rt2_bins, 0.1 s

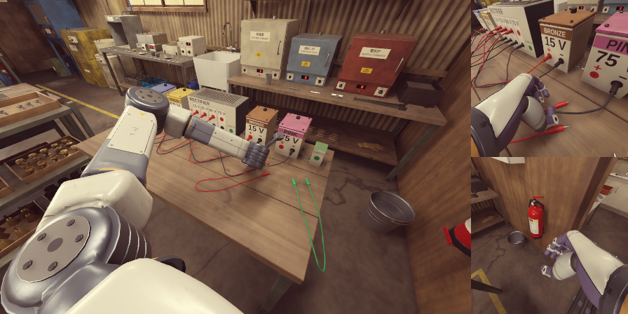R 525 -289 302, 42 28 -86, 55 -84 0, 22, tips 15 29 124, 21 65 126, 4 65 125, -12 66 122, -28 68 109. L 611 309 32, 46 -19 -86, -39 -92 0, 11, tips 18 -28 106, 17 -65 108, 6 -43 74, -10 -41 66, -22 -39 60. Base. Head 39 41. Camera 116 52 541, 59 47 -66, 62 -78 0

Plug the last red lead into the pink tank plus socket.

0 128 128 128 128 128 128 198 128 128 128 128 128 128 128 128 128 128 128 128 128 128 128 133 126 129 128 128 128 225 128 128 128 128 128 128 128 128 128 128 128 128 128 128 128 128 128 128 128 128
